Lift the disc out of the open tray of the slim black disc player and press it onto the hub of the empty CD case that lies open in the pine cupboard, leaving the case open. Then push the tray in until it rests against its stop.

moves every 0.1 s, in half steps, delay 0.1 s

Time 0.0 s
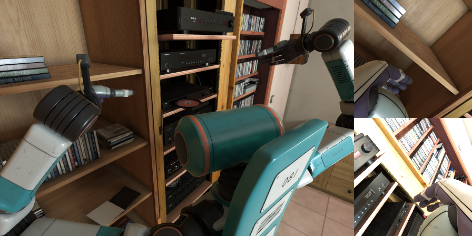C523 R581514440417533544550511586093t515490622i521603619m504605623r487605619l472601598e648567387 L454532375548514587588493453093t515510622i521397619m504395623r487394619l472398598e408591314

hold
Rm500499500
Ri498500500m500485501r500493502l500498501
Ri496500500m500461494r500464501l501481507
Ri495500500m501443477r501442485l504457503
Rm502450466r503441464l509440481
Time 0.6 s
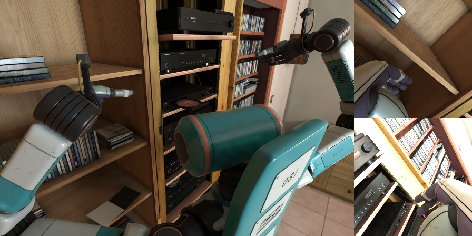C523 R581514440417533544550511586079t515490622i517603619m504565617r487569620l473580605e648567387 L454532375548514587588493453093t515510622i521397619m504395623r487394619l472398598e408591314

Rm502472471r504464462l509453467
Rm501490485r503485473
Rm501497494l502495489
Rr500499494l502499494
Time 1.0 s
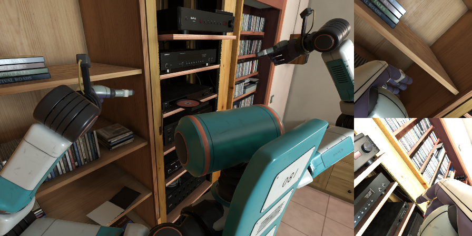C523 R581514440417533544550511586065t515490622i516603619m506537588r491532581l481533574e648567387 L454532375548514587588493453093t515510622i521397619m504395623r487394619l472398598e408591314

R487504506499498494500t500504500i500497501
R466510514498496486500t500508500i499494502
R443518524496496478500t500510500i499491502
R425526534497494472500t500510499i499490502
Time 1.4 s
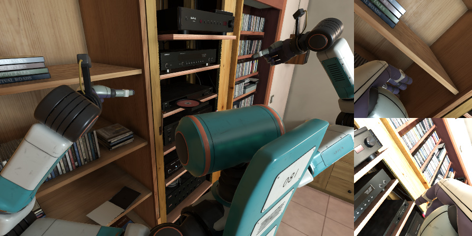C523 R574516443419542542549508587054t515498622i515597620m507536587r491532578l482533570e646562387 L455532375548514587588493453093t515510622i521397619m504395623r487394619l472398598e408591314

R417530537496492468500t500509496i500491498
R415530537496492466500t500511489i500491493
R417530535498492464500t500510487i500491487
R421532534498490464500t500507490i500494491
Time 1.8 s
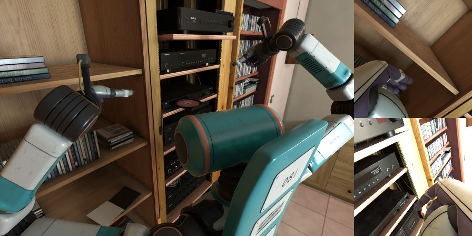C523 R556524450431563536545498589033t515512612i515584614m507536587r491532578l482533570e637548388 L455532375548514587588493453093t515510622i521397619m504395623r487394619l472398598e408591314

R423534534498490466500t501505495i501496493
R424536532498492466500t500505499i501496500m500500499r500499499
R430538529498492466500t501516496i503483495m500499497r500499496l501499498e438456527
R434536526500490465500t500502499i500499499m499500500r500499500l501500500e441472547
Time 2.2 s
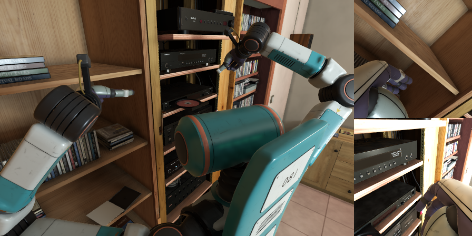C523 R540533457448580531537489592019t516521607i516575609m507536586r491531577l482532570e624537391 L454532375548514587588493453093t515510622i521397619m504395623r487394619l472398598e408591314

R439538525500490465500t501508497i501493496m500499498r500499498l501500499e445484556
R445542524500490465500t500492501i499508499m500501502r500500501l500500502e447490556 L502498500
R453544521502490467500e453498553
R460544513504488467500i499506499e459500544
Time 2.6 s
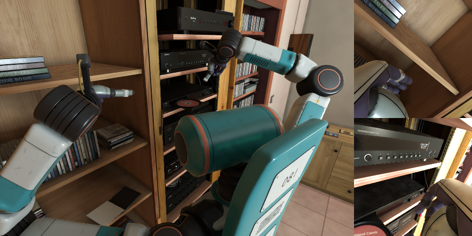C523 R529542462469591528525480595022t516519606i516577606m506536586r491531578l481532570e612534403 L454532375548514587588493453093t515510622i521397619m504395623r487394619l472398598e408591314

R465546510504486467500i500502499e462502539
R469550510502488467500e464504537
R468554514500488467500e460508540
R463554519499488470500e454508541
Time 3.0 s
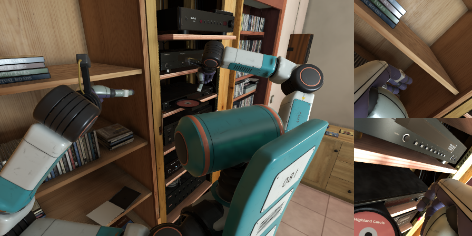C523 R522553465490596527510473596025t516517607i516579605m506536587r491531578l481532571e603535412 L455532375548514587588493453093t515510622i521397619m504395623r487394619l472398598e408591314

R462550525494490475500e452506537
R462546527491492481500e452512541
R466538526488494488500e458516538
R474528523489496494500e464512527
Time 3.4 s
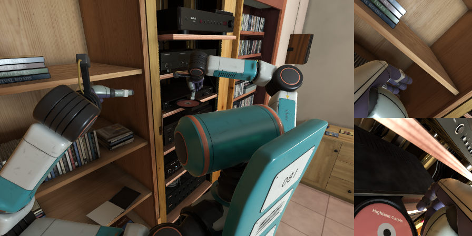C523 R514564470503598521500479598025t516517607i516579605m506536587r491531578l481532571e593537420 L454532375548514587588492453093t515510622i521397619m504395623r487394619l472398598e408591314

R484514515491500497500
R495504505
hold
hold
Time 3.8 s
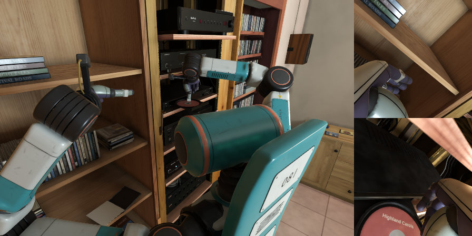C523 R512566472505598517500483599025t516517607i516579605m506536587r491531578l481532571e590538422 L454532375548514587588493453093t515510622i521397619m504395623r487394619l472398598e408591314

hold
hold
R497506505494500501500
R494512509488500502500
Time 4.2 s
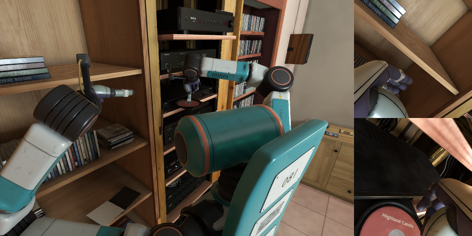C523 R512566473504599515500485599025t516517607i516579605m506536587r491531578l481532571e590538422 L454532375548514587588493453093t515510622i521397619m504395623r487394619l472398598e408591314

R497518515486500500500
R501520516488500500500
R504520513
R508516509
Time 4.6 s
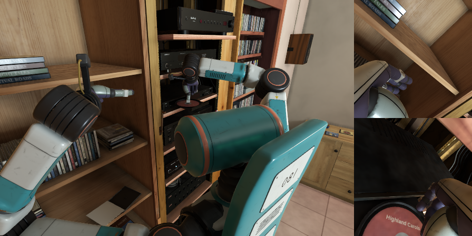C523 R511570476504600507500493600025t516517607i516579605m506536587r491531578l481532571e588540425 L454532375548514587588492453093t515510622i521397619m504395623r487394619l472398598e408591314

R507510503
hold
L500500500
hold
R502502500
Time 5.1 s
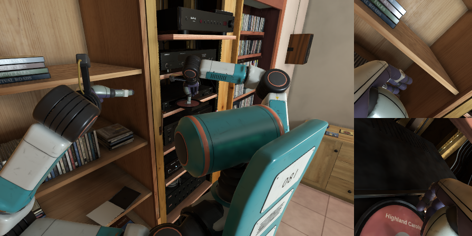C523 R512571476504600507500493600025t516517607i516579605m506536587r491531578l481532571e589541425 L454532375548514587588493453093t515510622i521397619m504395623r487394619l472398598e408591314

R505502493
R506500487
R506500487
R503500493
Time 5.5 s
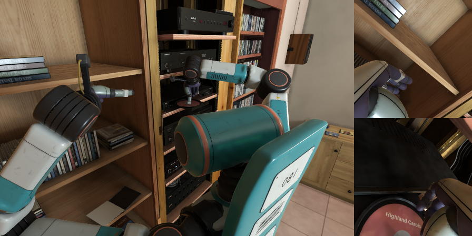C523 R513571474504600507500493600024t516518606i516579605m506536587r491531578l481532571e590541425 L454532375548514587588493453093t515510622i521397619m504395623r487394619l472398598e408591314

R500496502494500499500
R499494506490500500500t499498500
R499494504492500501500t500499500
hold
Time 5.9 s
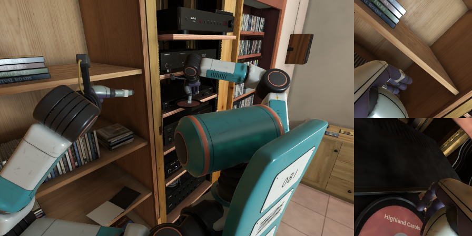C523 R512571475504600502500498600026t516516607i516579605m506536587r491531578l481532571e589541425 L454532375548514587588492453093t515510622i521397619m504395623r487394619l472398598e408591314

hold
hold
Rt500501500
hold
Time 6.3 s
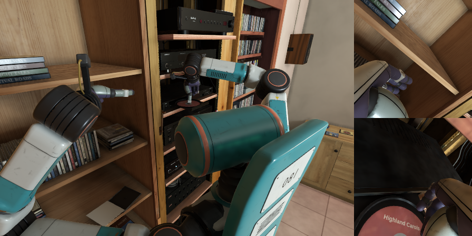C523 R513571475504600502500498600026t516517607i516579605m506536587r491531578l481532571e589541425 L454532375548514587588493453093t515510622i521397619m504395623r487394619l472398598e408591314

R502500498
R503500495498500498500
R503504495
R502512498498500498500
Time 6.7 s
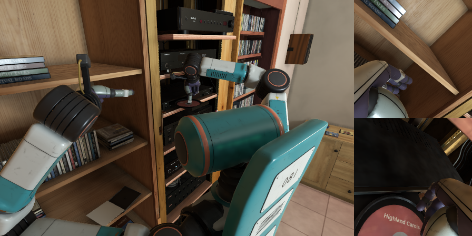C523 R513571474504600501500499600025t516517607i516579605m506536587r491531578l481532571e589541425 L454532375548514587588493453093t515510622i521397619m504395623r487394619l472398598e408591314

R502512500
R502506500
Rt500499500
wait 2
R500506502t500503499i500497500
R500508502t500504498i500495500
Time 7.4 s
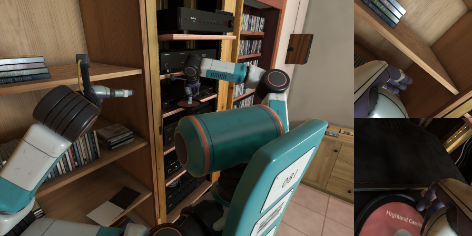C523 R513572474505600500500500600024t516518606i516578605m506536587r491531578l481532571e589541425 L454532375548514587588493453093t515510622i521397619m504395623r487394619l472398598e408591314

Rt501504498
Rt501504499i500496501
Rt500501500i500500501
Rt500503500i500498500m500499498r500500498l501500499
Rt500504499i500496499m500498496r500499496l502499496
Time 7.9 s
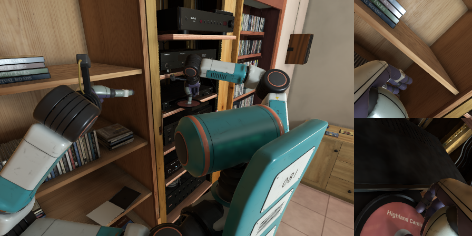C523 R513572474504600501500499600018t517523604i517576605m506536587r491531578l481532570e589541425 L454532375548514587588493453093t515510622i521397619m504395623r487394619l472398598e408591314

Rm500498496
Ri501495499m500498496r500499496l502500496
R502502498t500502499m500498496r500499496l502500496
R502498498m500498496r500499496l502500496
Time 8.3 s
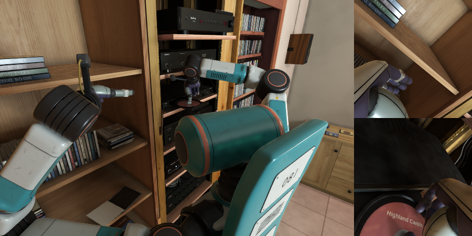C523 R513572474505600501500499600013t517526603i517574604m506533581r491530573l483531565e589541425 L454532375548514587588493453093t515510622i521397619m504395623r487394619l472398598e408591314

R500492498t500502500i500496500m500499496r500499496l501499496
R500486498m500499496r500499496l500500497
R500480498t500502500i500497500m500500496r500499496
R502482498t501497501i500501501m500504509r500502507l499502509
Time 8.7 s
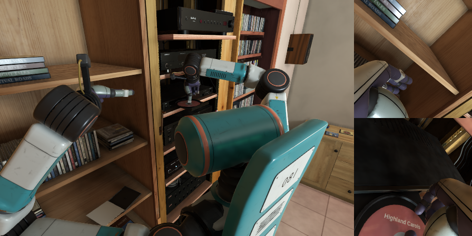C523 R513570474505600500500500600008t517528603i517570604m506532576r492529569l483531560e588540425 L454532375548514587588493453093t515510622i521397619m504395623r487394619l472398598e408591314

Rt500496501m500503509
Rm500502506r500502505
Rm500501503r500501502l500501503
R502500500t499496501i499504500m500501502l500501502
R504500499t499493502i499507500m500501502l500500502
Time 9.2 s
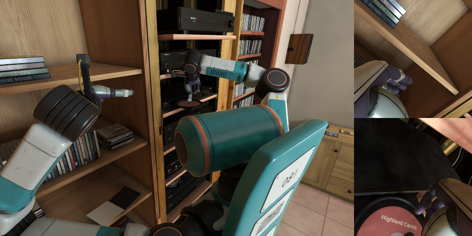C523 R513569474505600500500500600014t517524604i517572605m507535585r492531577l482532569e588540424 L454532375548514587588493453093t515510622i521397619m504395623r487394619l472398598e408591314

R504502499i499507500
R502504500
R502504500
R500504500
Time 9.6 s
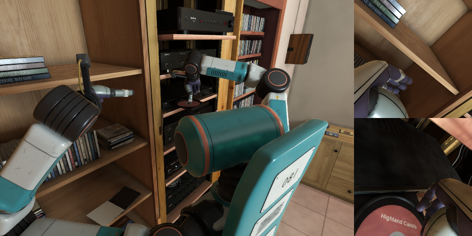C523 R514570474505600500500500600025t516518606i516579605m507536586r492531578l482532571e589540425 L454532375548514587588493453093t515510622i521397619m504395623r487394619l472398598e408591314

R500504498
R500506498
R502508500
R502512500
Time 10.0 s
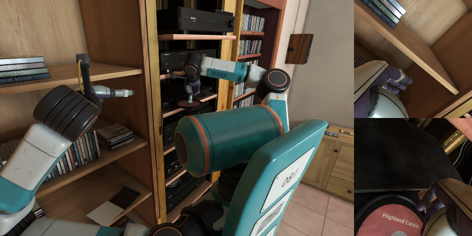C523 R513571474505600500500500600025t516517606i516579605m507536586r492531578l482532571e589541425 L454532375548514587588493453093t515510622i521397619m504395623r487394619l472398598e408591314

R502512500
hold
hold
Rt500498501
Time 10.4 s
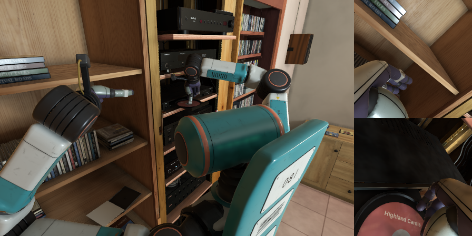C523 R514572474504600500500500600024t516518606i516579605m507536586r492531578l482532571e590541425 L454532375548514587588493453093t515510622i521397619m504395623r487394619l472398598e408591314

Rt501500500i500499500
Rt501503498i500496500
R500508502t501504498i500495500
R501508504t501504498i501495500
R501506506t500502500i500498500
Rt500503500i500497500m500500499r500500499l501500499
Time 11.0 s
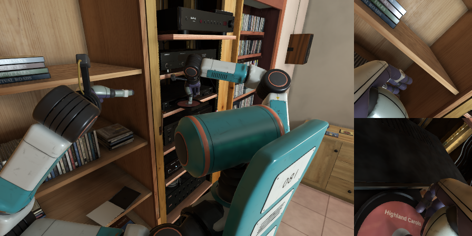C523 R514572474505600500500500600017t517523604i517574605m507536586r492531578l482532571e590541425 L454532375548514587588493453093t515510622i521397619m504395623r487394619l472398598e408591314

Rt501505499i501495499m500499496r500499496l501499497
Rt501506498i501494498m500498496l502499496
Rt501505499m500498496r500499496l502499496
Rt500503499i501495499m500499497r500499497
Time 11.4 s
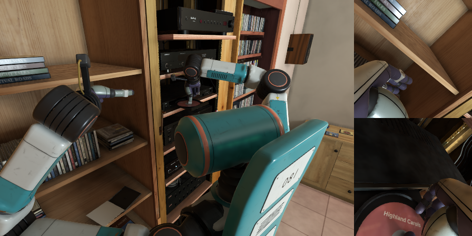C523 R514572475505600500500499600010t517527603i517571604m507534583r492530575l483531567e590541425 L454532375548514587588493453093t515510622i521397619m504395623r487394619l472398598e408591314

R499498496t500500501i500498500l501500499
R499492496t499495502i499503501m500501502r499500501l500501502
R497488496500500500500t499489503i499508501m500501504r499501503l499502504
R497488496502500502500t499490503i499508501m500501505
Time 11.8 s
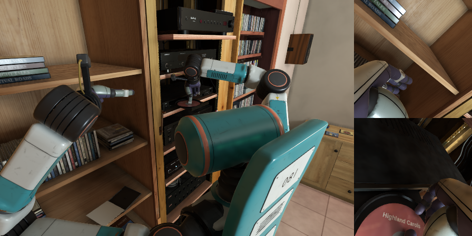C523 R514572475505600500500500600012t517525604i517572604m507534582r492530575l483531566e589541425 L454532375548514587588493453093t515510622i521397619m504395623r487394619l472398598e408591314

R497494496m500502504r500501503
Rl500501502
R500498500
hold
